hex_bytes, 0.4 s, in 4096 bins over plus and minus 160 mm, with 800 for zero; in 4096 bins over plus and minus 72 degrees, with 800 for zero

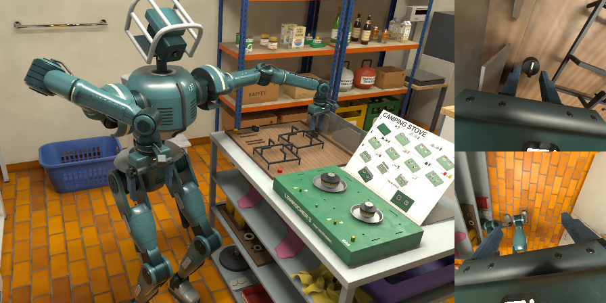R -191 626 982, 0 100 0, -72 0 -69, 110. L 477 781 1849, 0 100 1, -83 0 -56, 36. Base. Camera 1662, 2 45 89, 100 -4 0

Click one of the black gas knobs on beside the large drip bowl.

8008008008008008000007EC81086C80F822815D1C800800800
